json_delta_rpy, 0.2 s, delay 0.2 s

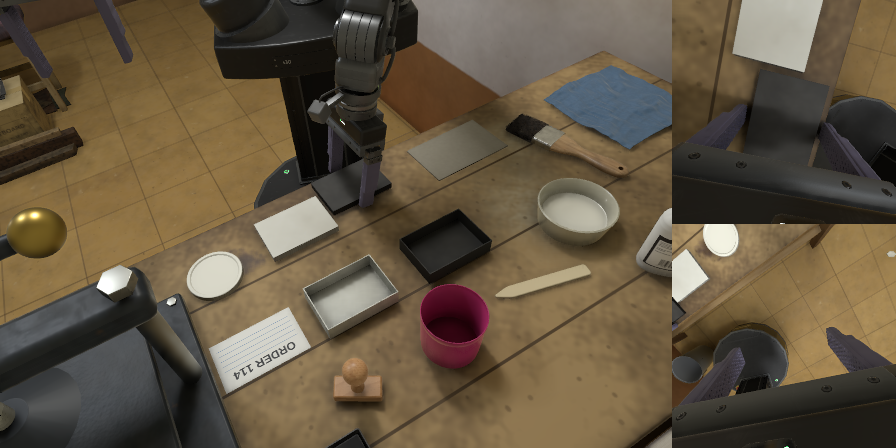R 430 -366 280, 0 0 -100, 0 -100 0, 110. L 516 -5 16, 6 -16 -99, -94 -35 0, 98. Camera 1120 -68 601, -66 3 -75, 16 98 -10

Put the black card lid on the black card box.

{"left": {"position": {"x": 0.4, "y": -0.3, "z": 0.1}, "grip": 0.74}}
